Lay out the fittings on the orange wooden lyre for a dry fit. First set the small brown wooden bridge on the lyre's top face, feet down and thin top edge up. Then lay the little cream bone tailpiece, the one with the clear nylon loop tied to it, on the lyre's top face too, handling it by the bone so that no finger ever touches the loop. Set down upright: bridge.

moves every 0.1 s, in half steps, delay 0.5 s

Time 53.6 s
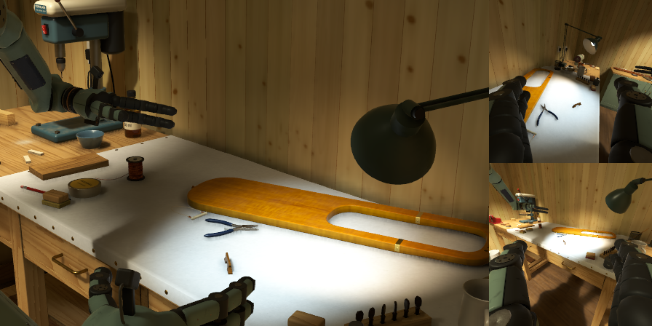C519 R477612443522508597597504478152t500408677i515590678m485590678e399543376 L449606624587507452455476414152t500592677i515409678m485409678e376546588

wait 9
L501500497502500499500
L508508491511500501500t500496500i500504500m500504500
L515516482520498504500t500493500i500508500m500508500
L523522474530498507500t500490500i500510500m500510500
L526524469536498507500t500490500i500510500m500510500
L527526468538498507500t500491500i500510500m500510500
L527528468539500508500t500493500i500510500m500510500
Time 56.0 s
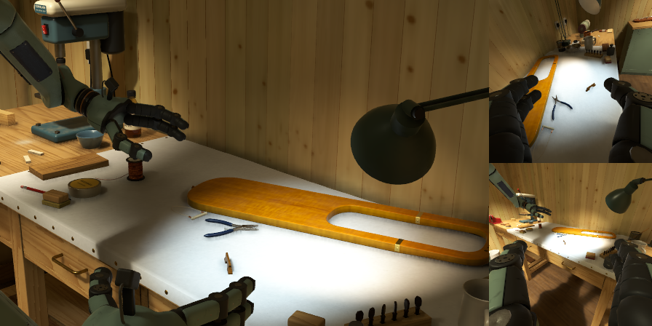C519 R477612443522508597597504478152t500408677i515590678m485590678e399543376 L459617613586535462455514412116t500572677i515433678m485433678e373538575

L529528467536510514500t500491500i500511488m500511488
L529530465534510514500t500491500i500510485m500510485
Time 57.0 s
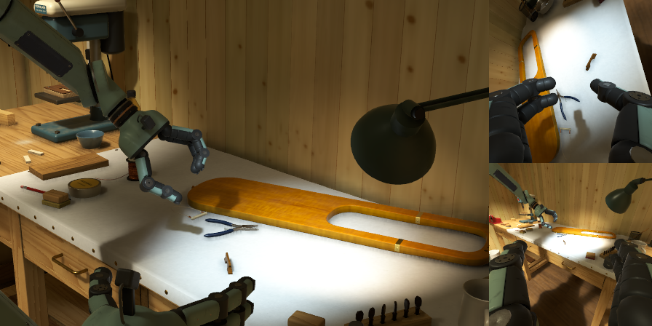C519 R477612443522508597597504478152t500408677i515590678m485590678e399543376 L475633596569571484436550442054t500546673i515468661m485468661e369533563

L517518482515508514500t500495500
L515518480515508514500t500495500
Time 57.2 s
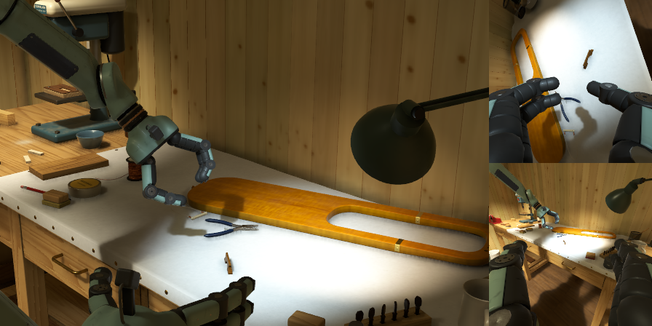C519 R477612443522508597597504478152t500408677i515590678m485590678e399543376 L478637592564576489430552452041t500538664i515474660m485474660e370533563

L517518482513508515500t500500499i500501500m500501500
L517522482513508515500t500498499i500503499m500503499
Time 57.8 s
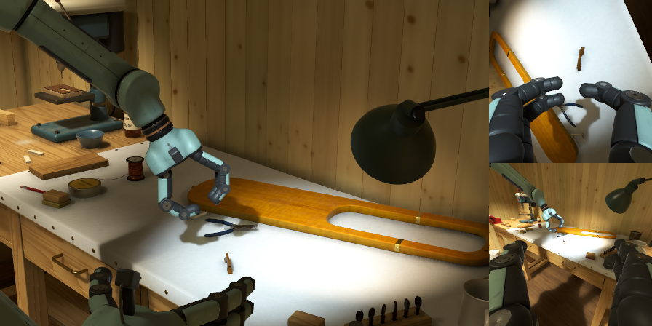C519 R477612443522508597597504478152t500408677i515590678m485590678e399543376 L484643586550587498417547471024t500525659i515479660m485479660e377535568

L529540474518506530500t500500501
L529540472518504530500
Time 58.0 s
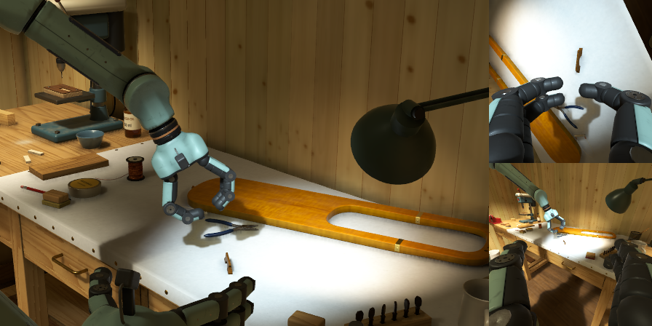C519 R477612443522508597597504478152t500408677i515590678m485590678e399543376 L486646584545589500414544475023t500525658i515480660m485479660e380537570

L522534476514502525500
L515526482511500520500
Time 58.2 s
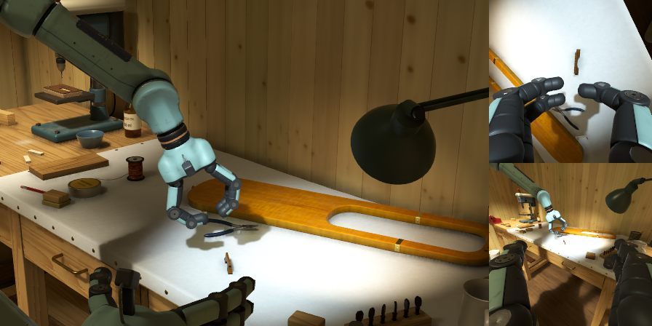C519 R477612443522508597597504478152t500408677i515590678m485590678e399543376 L488648582540592504411540479020t500523658i515480660m485480660e384538573

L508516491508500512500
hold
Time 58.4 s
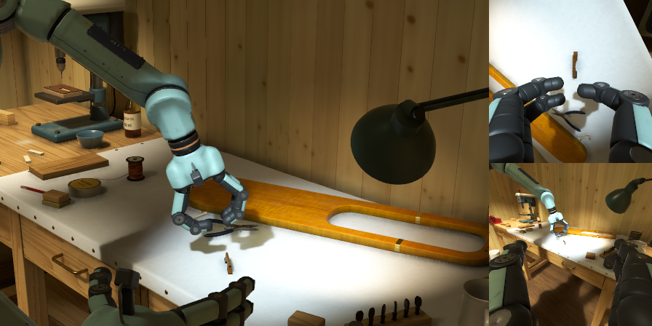C519 R477612443522508597597504478152t500408677i515590678m485590678e399543376 L490652579532595508407532484020t500522658i515480660m485480660e391542576

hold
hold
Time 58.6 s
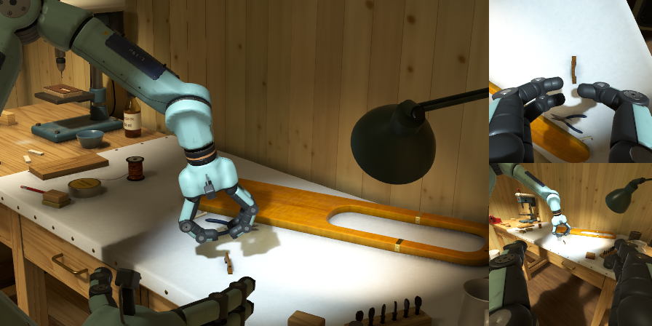C519 R477612443522508597597504478152t500408677i515590678m485590678e399543376 L493656576521597513404523487020t500523658i515480660m485480660e401546578

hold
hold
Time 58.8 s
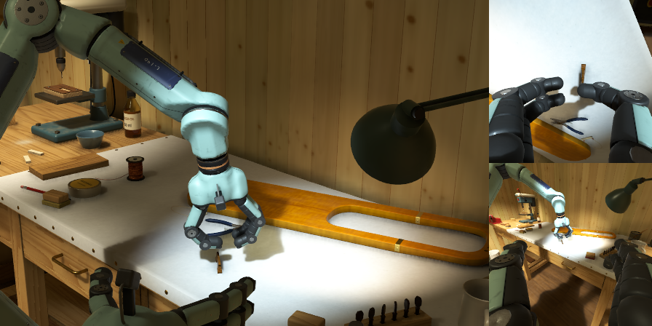C519 R477612443522508597597504478152t500408677i515590678m485590678e399543376 L495659575514598517402516488020t500523659i515480660m485480660e408549578

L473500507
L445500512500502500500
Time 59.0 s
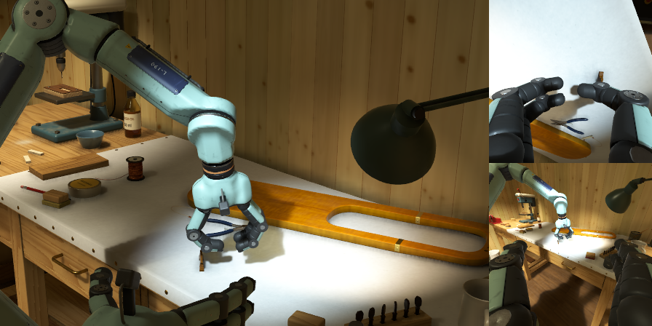C519 R477612443522508597597504478152t500408677i515590678m485590678e399543376 L495660574512597519402514488020t500523659i515480660m485480660e410550578

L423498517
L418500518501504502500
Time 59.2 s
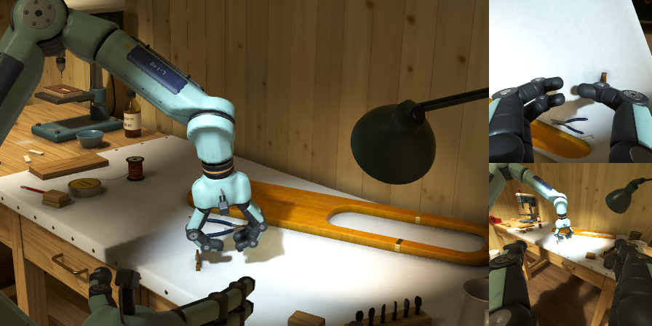C519 R477612443522508597597504478152t500408677i515590678m485590678e399543376 L495660574512597519402514488020t500523659i515480660m485480660e410550578

L432500516
L449500512
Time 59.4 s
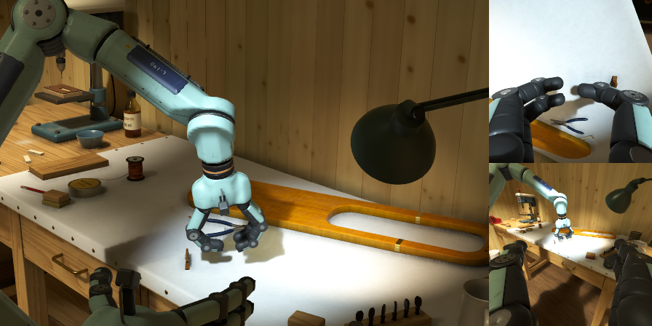C519 R477612443522508597597504478152t500408677i515590678m485590678e399543376 L495660574512597519402514488020t500523659i515480660m485480660e410550578

L473500507
hold
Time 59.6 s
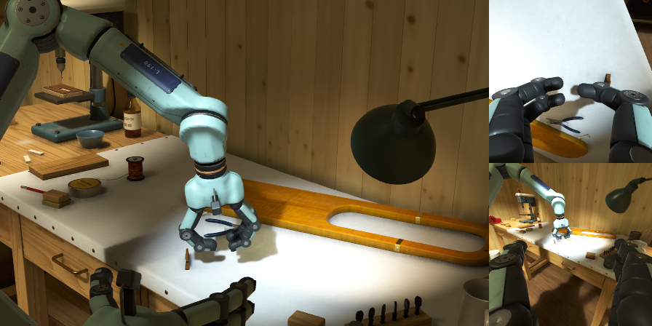C519 R477612443522508597597504478152t500408677i515590678m485590678e399543376 L489660575512597519402514489021t500523659i515480660m485480660e406548577

hold
hold
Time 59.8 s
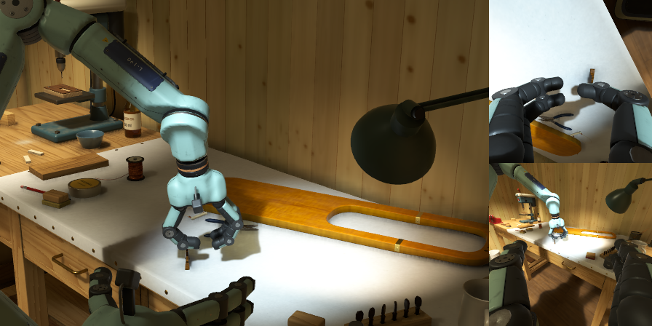C519 R477612443522508597597504478152t500408677i515590678m485590678e399543376 L481660577512597519402514490021t500523659i515480660m485480660e399544576

L500510500499502504500
L499522503499506509500
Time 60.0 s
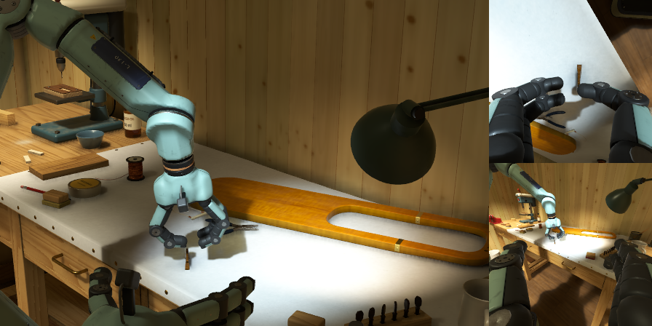C519 R477612443522508597597504478152t500408677i515590678m485590678e399543376 L475660579512597519401514491021t500523659i515480660m485480660e394542575

L499536504497506511500
L499542504499504509500
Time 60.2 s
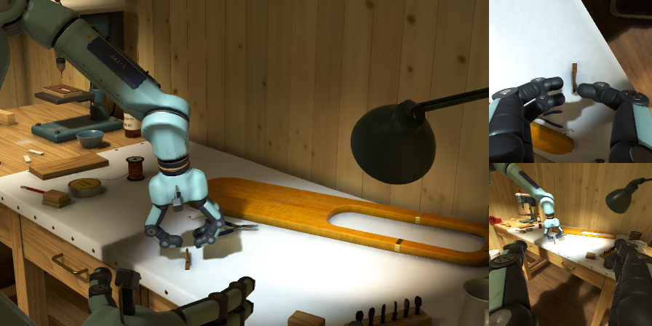C519 R477612443522508597597504478152t500408677i515590678m485590678e399543376 L474660579512597519401514491021t500523659i515480660m485480660e393541575

L498538501
L499526498
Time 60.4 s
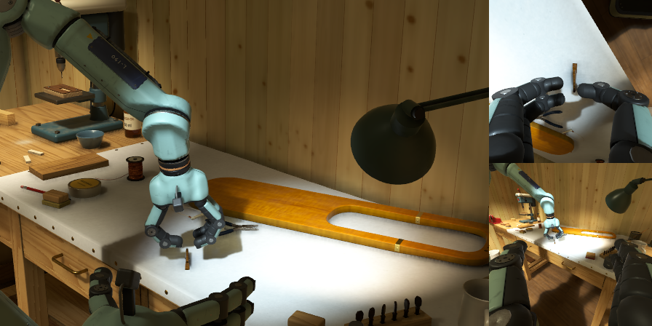C519 R477612443522508597597504478152t500408677i515590678m485590678e399543376 L474660579512597519401514491021t500523659i515480660m485480660e394542575

L499514498500500500500
hold
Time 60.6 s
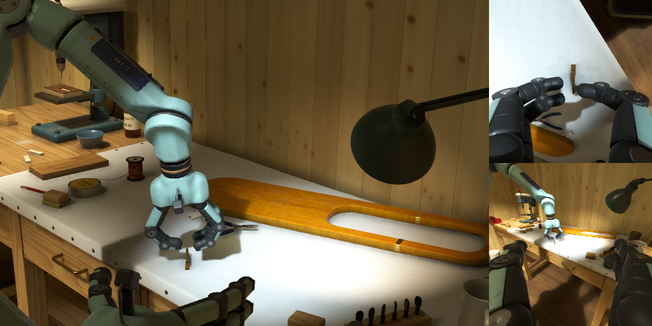C519 R477612443522508597597504478152t500408677i515590678m485590678e399543376 L474662579509598518401511493021t500523659i515480660m485480660e396543576

hold
Lt500498500i500501501m500501501
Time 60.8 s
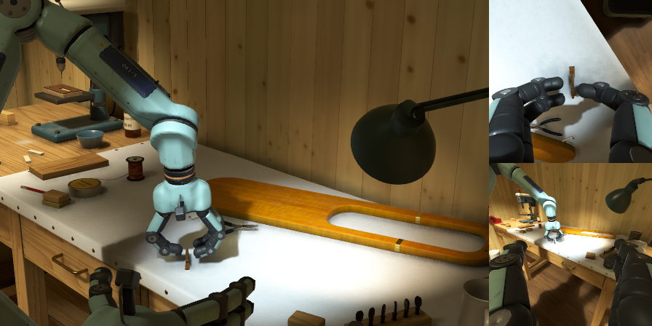C519 R477612443522508597597504478152t500408677i515590678m485590678e399543376 L474667580506598518400507494021t500523659i515480660m485480660e399545578

Lt500495500i500504501m500504501
Lt500495500m500505500
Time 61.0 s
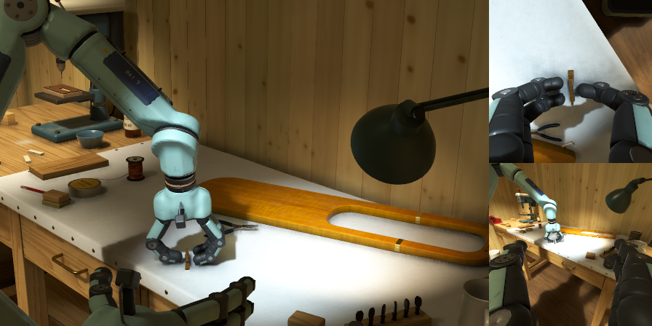C519 R477612443522508597597504478152t500408677i515590678m485590678e399543376 L474670579505598518400506494021t500523659i515480660m485480660e401546578

Lt500496500i500505500m500506499
Lt500497500i500505500m500506500
Lt500497500i500505500m500505500
Lt500497500i500504500m500505500
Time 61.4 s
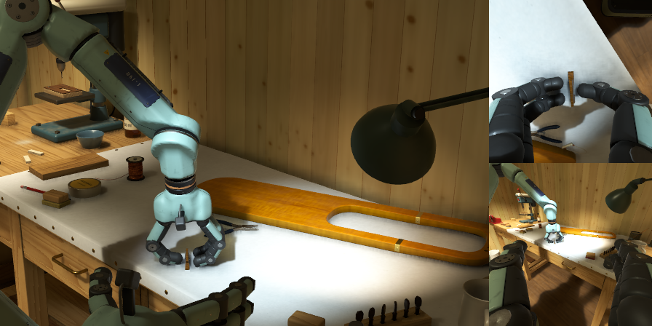C519 R477612443522508597597504478152t500408677i515590678m485590678e399543376 L474670579505598518400506494020t500522659i515480659m485480660e401547579

Lt500496500i500504501m500505500
Lt500501500i500504501m500505500
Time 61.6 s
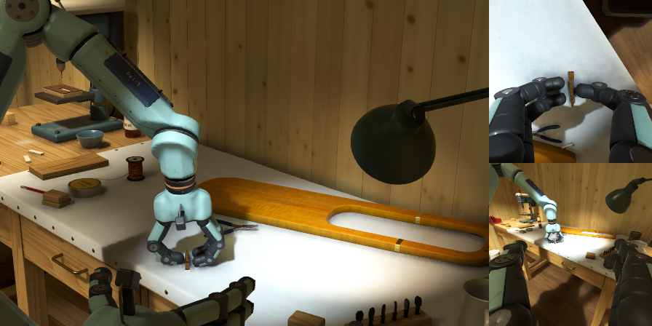C519 R477612443522508597597504478152t500408677i515590678m485590678e399543376 L474670579505598518400507494014t500519659i515482660m485482660e401546579

Lt500500499i500499500m500501499
Lt500498498i500501499m500501498
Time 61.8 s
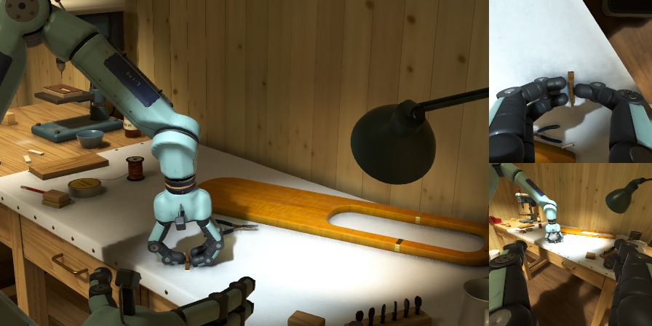C519 R477612443522508597597504478152t500408677i515590678m485590678e399543376 L474670579505598517400507494009t500517659i515485660m485486660e401546579

Lt500494497m500502498
L501498502i500502499
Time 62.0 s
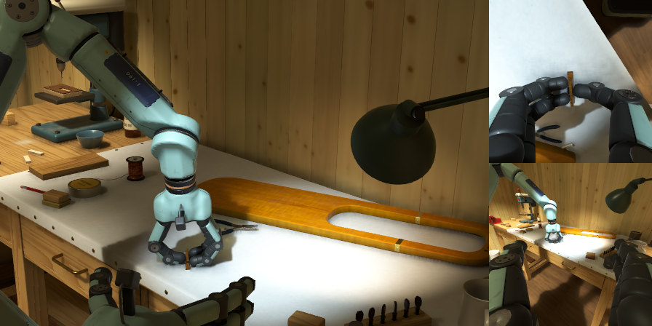C519 R477612443522508597597504478152t500408677i515590678m485590678e399543376 L474670579505598518400506494005t500515659i515488659m485489660e401547579

L501482502i500503499m500504499
L500462500m500504498
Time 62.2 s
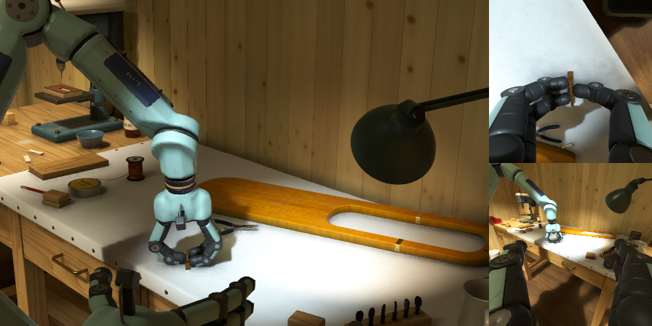C519 R477612443522508597597504478152t500408677i515590678m485590678e399543376 L474670579505598518400507494003t500515659i515489660m485490661e401546579

L500446500i500504499
L499442498
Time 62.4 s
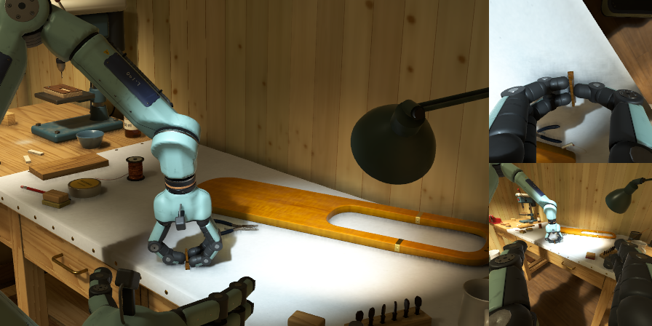C519 R477612443522508597597504478152t500408677i515590678m485590678e399543376 L474670579505598517400506494003t500516659i515489659m485490660e401547579

L502462499i500504498
L502486499
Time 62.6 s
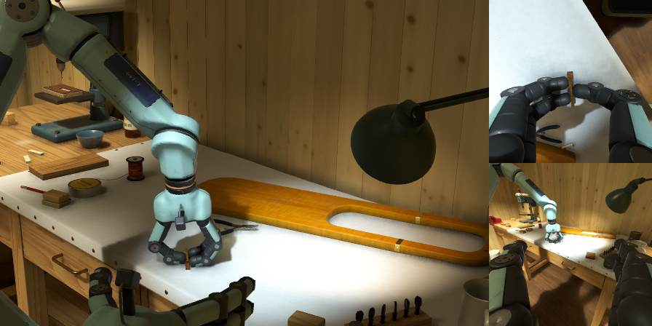C519 R477612443522508597597504478152t500408677i515590678m485590678e399543376 L474670579505598517400506494002t500514658i515489659m485490660e401546579

L500500500
hold
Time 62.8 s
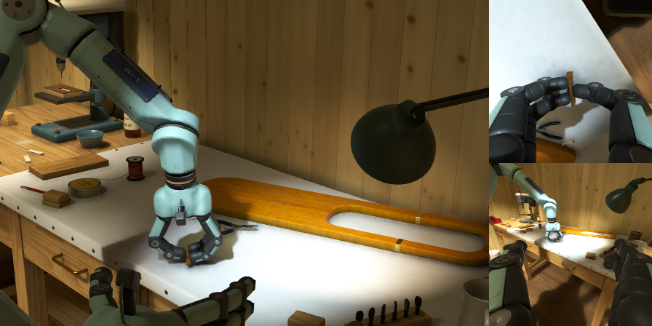C519 R477612443522508597597504478152t500408677i515590678m485590678e399543376 L474667580505598518400507494002t500514658i515489659m485491660e399545578

hold
L506494513499504490500
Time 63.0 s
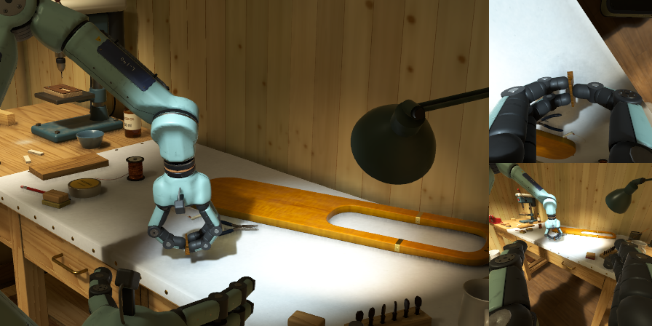C519 R477612443522508597597504478152t500408677i515590678m485590678e399543376 L473661579506598518400507494002t500514658i515489660m485491660e396543576

L515488527500508479500
L521480537499510471500
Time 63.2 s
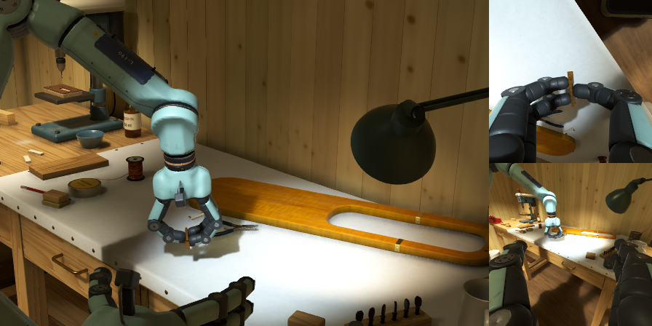C519 R477612443522508597597504478152t500408677i515590678m485590678e399543376 L474659579506598518400507494001t500514658i515489660m485491660e395542575

L529478543500514466500
L533480550499516465500
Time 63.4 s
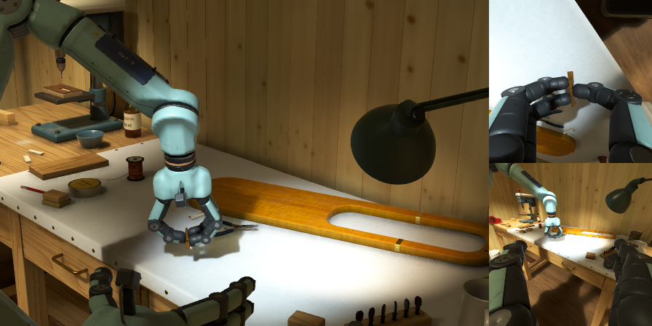C519 R477612443522508597597504478152t500408677i515590678m485590678e399543376 L474659579505598518400506494001t500514658i515489660m485491660e395542575

L537480555501516464500
L541480562503516465500
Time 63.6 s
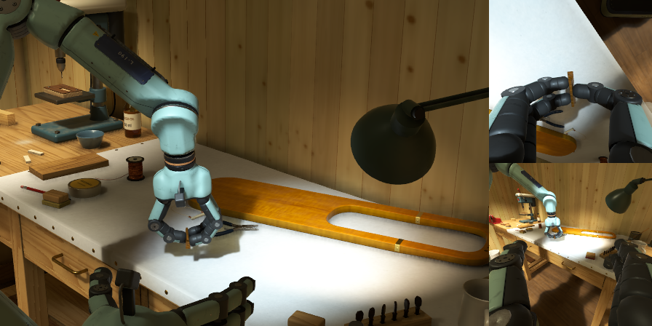C519 R477612443522508597597504478152t500408677i515590678m485590678e399543376 L474658580508598517400509495001t500514658i515489660m485491660e394542575

L548480569506518467500
L555484579510520472500
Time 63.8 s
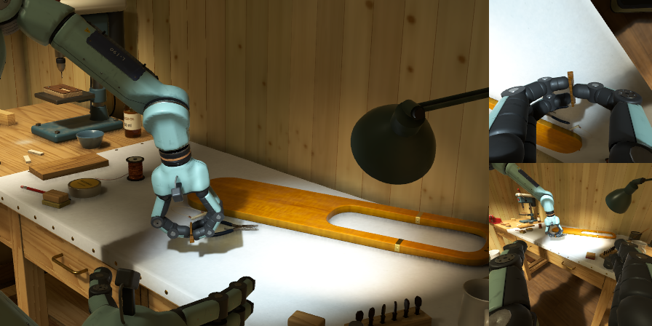C519 R477612443522508597597504478152t500408677i515590678m485590678e399543376 L477657584518597517402519499001t500514658i515489660m485491660e390540574

L562488587512520479500
L565494590514518491500
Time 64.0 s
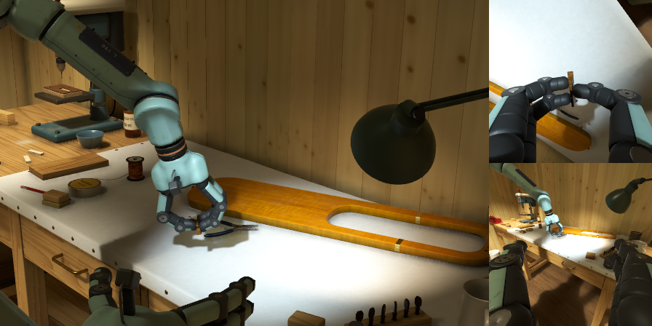C519 R477612443522508597597504478152t500408677i515590678m485590678e399543376 L481654589531594515405531505001t500514658i515489660m485491660e386539573

L567500590516516503500e541548562
L565506582515514514500
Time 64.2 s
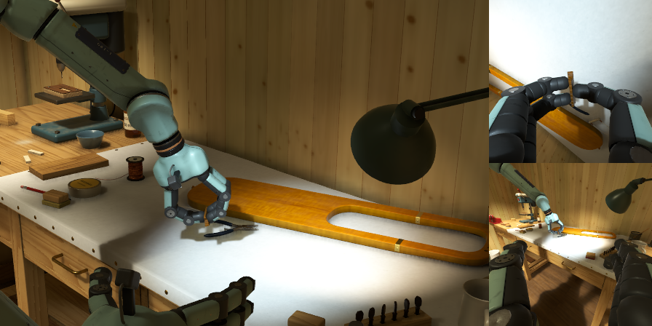C519 R477612443522508597597504478152t500408677i515590678m485590678e399543376 L485652595543589514410542510001t500514658i515489659m485491660e384539573

L561510577514514523500
L553512567509512529500
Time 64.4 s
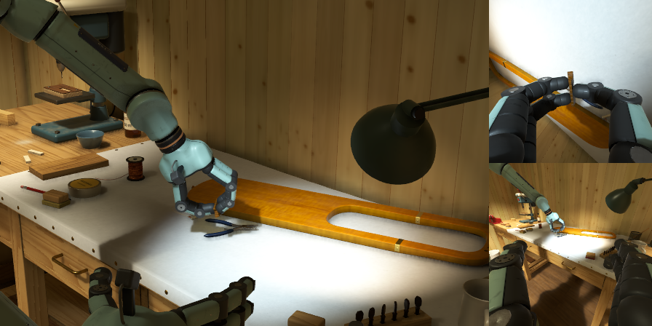C519 R477612443522508597597504478152t500408677i515590678m485590678e399543376 L491650603553584513416551518001t500514658i515489659m485491660e384540576

L545512555508508531500
L538512545505506530500
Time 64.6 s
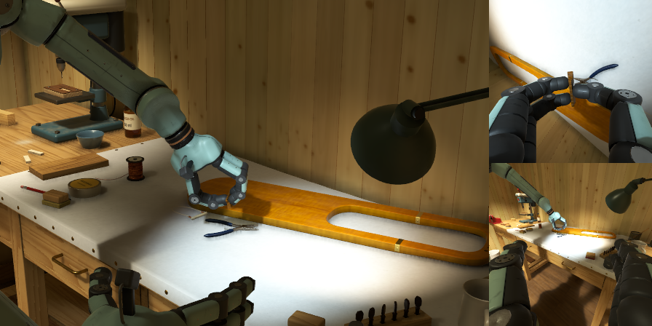C519 R477612443522508597597504478152t500408677i515590678m485590678e399543376 L498649613557581513419553526001t500514658i515489659m485491660e387544582

L533514538504506530500
L529516532503506528500
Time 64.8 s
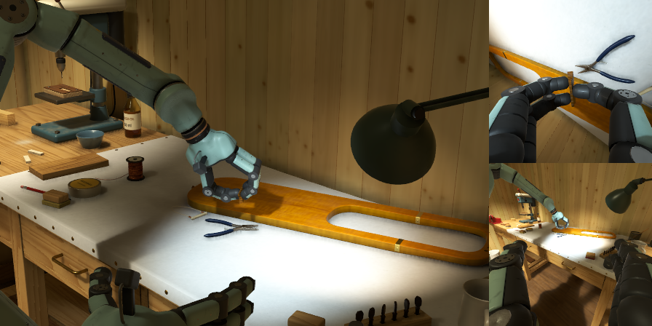C519 R477612443522508597597504478152t500408677i515590678m485590678e399543376 L505650622554583514418547533001t500514658i515489659m485491660e393550588

L526518529502504527500
L521520527504504524500
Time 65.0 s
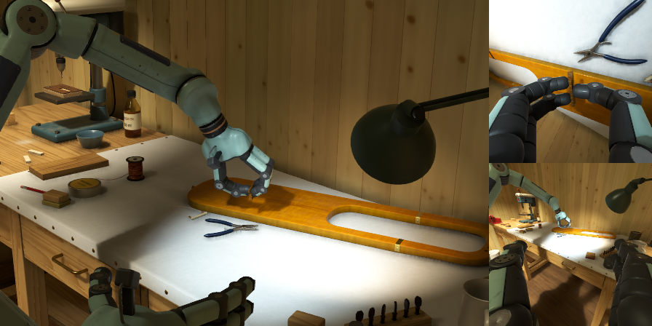C519 R477612443522508597597504478152t500408677i515590678m485590678e399543376 L510651629546588515416537539001t500514658i515489659m485491660e400556593

L520522523503504522500
L519528519502502518500
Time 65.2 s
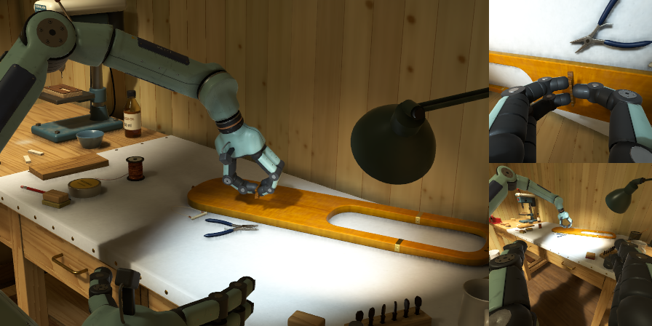C519 R477612443522508597597504478152t500408677i515590678m485590678e399543376 L514653634536592515413527542001t500514658i515489659m485491660e408563595

L515534514501502515500
L507526508
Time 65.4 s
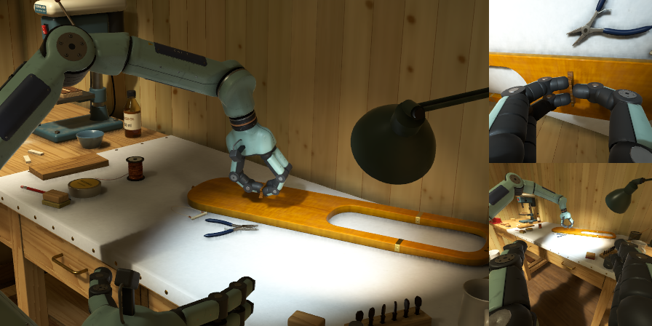C519 R477612443522508597597504478152t500408677i515590678m485590678e399543376 L517655638526595515412518544001t500514658i515489659m485491660e417570596

hold
L499498503
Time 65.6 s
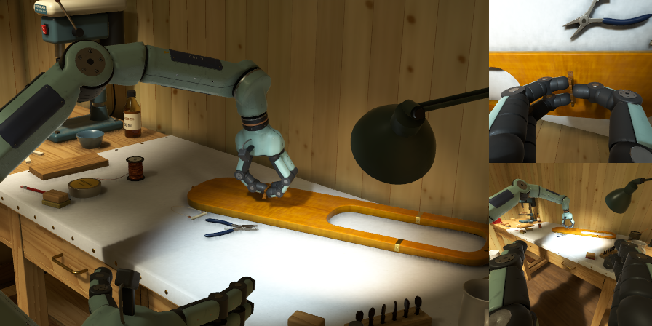C519 R477612443522508597597504478152t500408677i515590678m485590678e399543376 L519657640518597515411509545001t500514658i515489659m485491660e425577595

hold
hold
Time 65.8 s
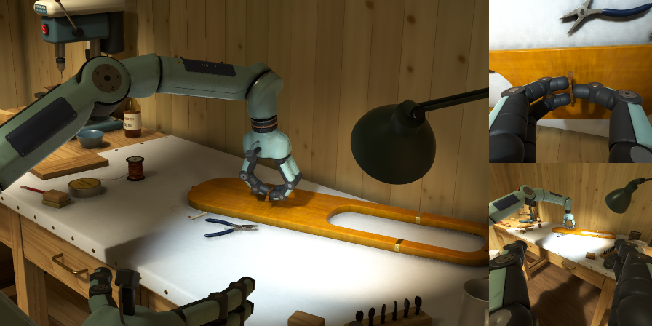C519 R477612443522508597597504478152t500408677i515590678m485590678e399543376 L521659642511598515412503547001t500514658i515489659m485491660e433585594

L500512500
L499520498
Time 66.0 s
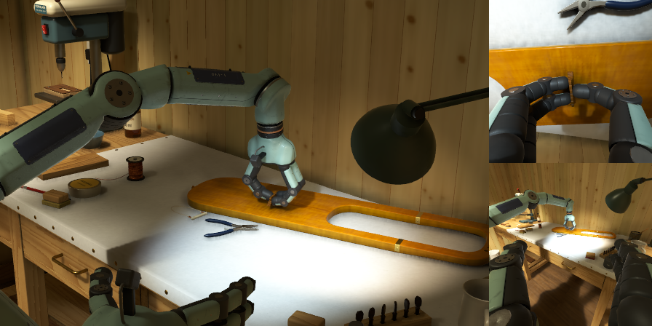C519 R477612443522508597597504478152t500408677i515590678m485590678e399543376 L522663643508599515412500547001t500514658i515489659m485491660e437590593

L500518500
hold
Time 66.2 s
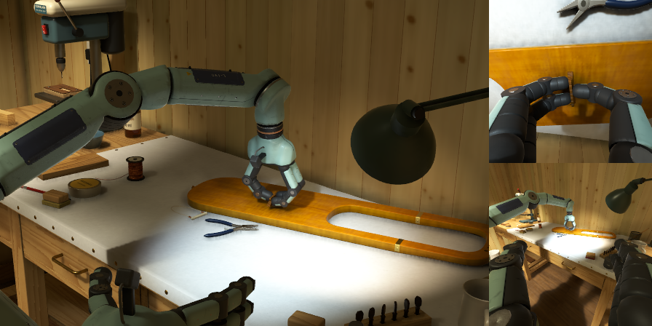C519 R477612443522508597597504478152t500408677i515590678m485590678e399543376 L521663644508599515412500547001t500514658i515489659m485491660e437590593

hold
Lt500498499i500502499m500502499
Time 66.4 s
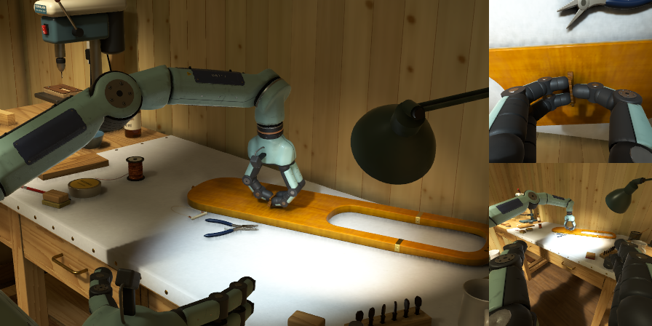C519 R477612443522508597597504478152t500408677i515590678m485590678e399543376 L522663644508599515412500547001t500514658i515489659m485491660e437590593

L500500500t500501500i500501500m500501500
Li500499500m500499500
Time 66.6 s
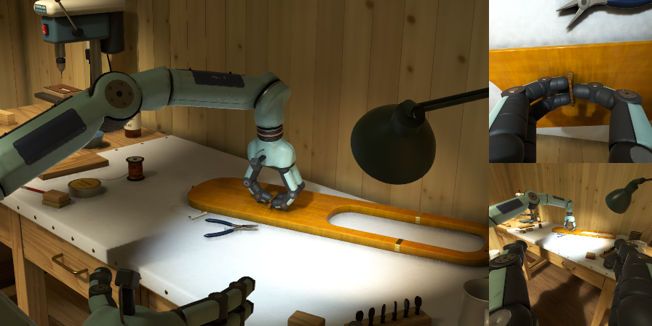C519 R477612443522508597597504478152t500408677i515590678m485590678e399543376 L521665644508599515412500547001t500514658i515489659m485491660e437590593

hold
Lt500501500i500498500m500498500
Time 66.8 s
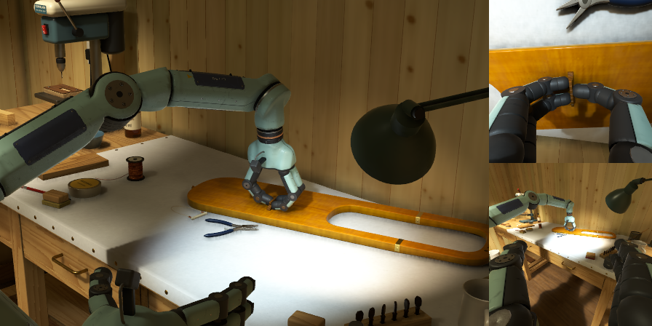C519 R477612443522508597597504478152t500408677i515590678m485590678e399543376 L522665644508599515412500547001t500514658i515490659m485491660e437590593

L500496500i500498500m500498500
L500480500t500505500i500494500m500494500
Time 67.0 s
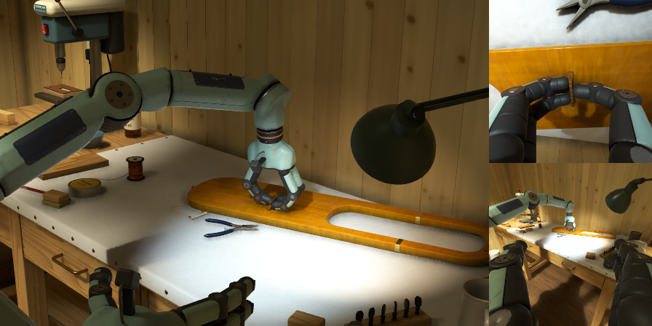C519 R477612443522508597597504478152t500408677i515590678m485590678e399543376 L522665644508599515412500547002t500514658i515490659m485491660e437590593

L497460499t500506500i500493501m500492500
L485452499503502497500t500504500
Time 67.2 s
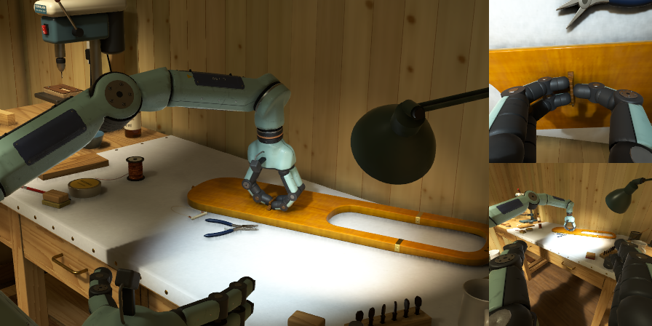C519 R477612443522508597597504478152t500408677i515590678m485590678e399543376 L522665644508599515412500547003t500516659i515489659m485490660e437590593

L470454497506506492500
L461456496505506490500
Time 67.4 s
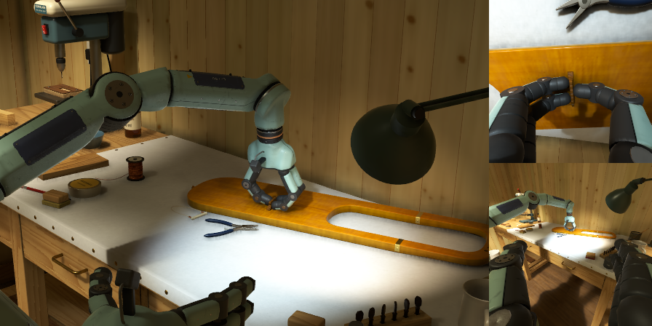C519 R477612443522508597597504478152t500408677i515590678m485590678e399543376 L521665644508599515412500547004t500516659i515489659m485489660e437590593

L454464494505508490500m500499500
L449478493505510490500
